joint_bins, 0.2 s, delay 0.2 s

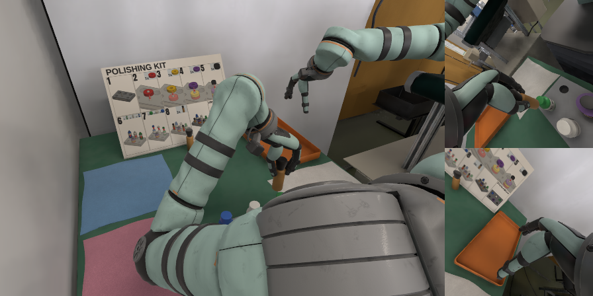R joints 96 45 -77 96 -146 90 -130, 576 -62 210, 0 0 -100, 100 0 0, 81, tips 13 -10 103, 18 89 104, 3 90 105. L joints 39 32 -14 130 125 -130 27, 352 103 175, 1 0 -100, 1 100 0, 16, tips 13 -26 104, 17 -53 105, 3 -55 105. Torso joints 240. Base. Camera -11 349 532, 78 -25 -58, -30 -95 0

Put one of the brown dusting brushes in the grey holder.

128 128 128 128 128 128 128 255 128 128 128 128 128 128 128 128 128 126 128 120 138 136 128 123 3 128 128 128 128 128 128 128 128 128 129 128 128 128
